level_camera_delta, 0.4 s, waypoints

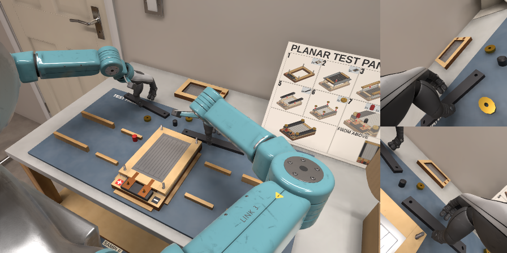R 72 576 597, 0 100 0, 42 0 91, 38, tips 15 20 125, 21 74 125, 4 73 125. L -159 577 784, 0 100 0, -61 0 -79, 38, tips 15 -20 124, 21 -74 125, 4 -73 125. Base. Camera 614, 0 67 74, 100 0 0

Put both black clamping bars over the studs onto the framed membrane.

R499514500500500500501t500500500i500500500m500500500 L500512500500500500501t500500500i500501500m500500500
